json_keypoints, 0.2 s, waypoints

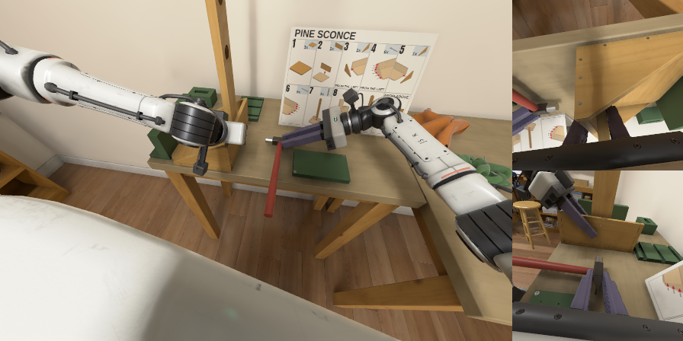R 565 76 36, -14 86 -50, 99 16 0, 20. L 510 234 54, 71 12 -70, -17 99 0, 29. Base. Head 20 52. Camera 140 24 413, 58 21 -79, 34 -94 0
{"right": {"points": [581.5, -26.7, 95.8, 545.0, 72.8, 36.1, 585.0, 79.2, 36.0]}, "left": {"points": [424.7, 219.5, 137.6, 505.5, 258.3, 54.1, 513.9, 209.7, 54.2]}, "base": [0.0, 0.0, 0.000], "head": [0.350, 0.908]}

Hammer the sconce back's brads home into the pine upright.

{"right": {"points": [582.3, -25.7, 96.1, 555.3, 75.5, 36.7, 575.1, 78.7, 36.4]}, "left": {"points": [424.3, 227.5, 131.6, 507.0, 251.4, 47.3, 510.3, 231.4, 47.4]}, "head": [0.348, 0.908]}
